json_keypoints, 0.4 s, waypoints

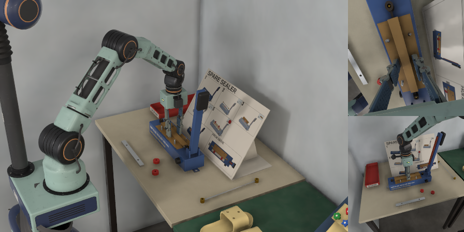R 558 215 880, 1 0 -100, 100 -6 1, 34. Camera -348 -1347 1979, 44 75 -50, 87 -50 0
{"arm": {"points": [557.7, 215.5, 1000.2, 531.3, 216.9, 880.1, 585.4, 213.7, 880.3]}}

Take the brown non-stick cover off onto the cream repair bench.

{"arm": {"points": [557.5, 215.5, 1000.3, 548.1, 216.0, 880.2, 568.3, 214.8, 880.4]}}
